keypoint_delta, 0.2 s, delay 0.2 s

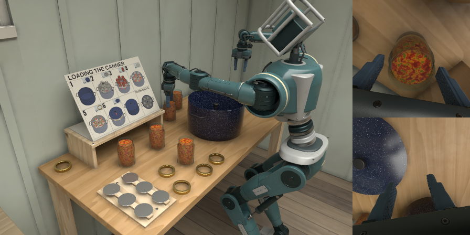R 407 514 1705, 1 100 -1, 83 -1 -55, 50. L -32 650 1486, 0 100 -1, -18 -1 -98, 84. Base. Camera 765, 0 45 89, 100 -1 0

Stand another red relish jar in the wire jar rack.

R500500500 L500500500505499527495499472 B500500500
